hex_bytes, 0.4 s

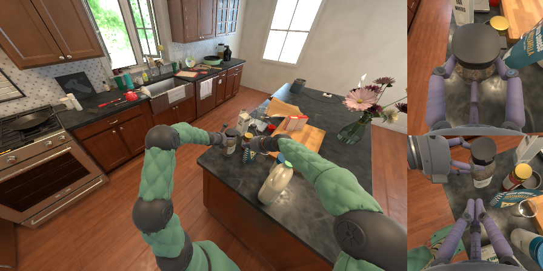R 235 559 540, -33 71 63, 61 -35 71, 4. L 161 638 676, 58 57 59, 82 -41 -40, 74. Camera 811, 0 67 74, 100 0 0

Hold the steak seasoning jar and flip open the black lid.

7327939DF80C7F37DBEE260C8CE6A55F36CC9A65F6
